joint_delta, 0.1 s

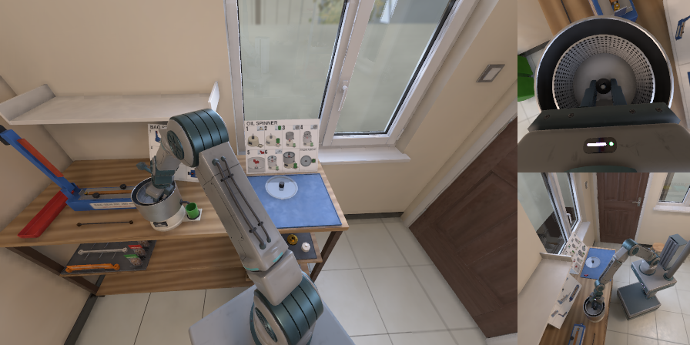R joints -8 41 9 95 22 22 131, 664 202 961, 33 32 -89, 69 -72 0, 24. Torso joints 569. Base. Head -31 43. Camera -6 107 1587, 63 -38 -68, -51 -86 0

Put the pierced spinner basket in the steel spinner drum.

R500502501501501497499521 B500500500
